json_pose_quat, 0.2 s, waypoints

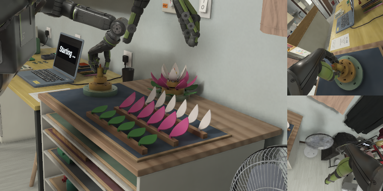R 422 -379 387, 0 -1 -100, 100 0 0, 96, tips 15 -12 123, 21 106 124, 4 106 125, -13 107 122, -28 104 102. L 286 514 109, -2 -1 -100, 83 -56 -1, 22, tips 15 -24 124, 24 -62 126, 6 -62 126, -10 -40 66, -22 -39 59. Base. Camera 334 -1086 493, 9 95 -29, 100 -8 4
{"right": {"position": [0.422, -0.379, 0.387], "rotation": [0.003, 0.707, 0.707, -0.002], "gripper": 0.096, "thumb": [0.015, -0.012, 0.123], "index": [0.021, 0.106, 0.124], "middle": [0.004, 0.106, 0.125], "ring": [-0.013, 0.107, 0.122], "little": [-0.028, 0.104, 0.102]}, "left": {"position": [0.286, 0.514, 0.109], "rotation": [0.000, -0.883, -0.470, 0.011], "gripper": 0.022, "thumb": [0.015, -0.024, 0.124], "index": [0.024, -0.062, 0.126], "middle": [0.006, -0.062, 0.126], "ring": [-0.010, -0.040, 0.066], "little": [-0.022, -0.039, 0.059]}, "base": [0.000, 0.000, 0.000]}

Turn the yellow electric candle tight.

{"right": {"rotation": [0.000, 0.707, 0.707, -0.001]}, "left": {"position": [0.286, 0.514, 0.108], "gripper": 0.004, "thumb": [0.017, -0.050, 0.117], "index": [0.022, -0.050, 0.121], "middle": [0.005, -0.051, 0.121], "ring": [-0.010, -0.040, 0.063], "little": [-0.021, -0.040, 0.056]}, "base": [0.001, 0.000, -0.001]}
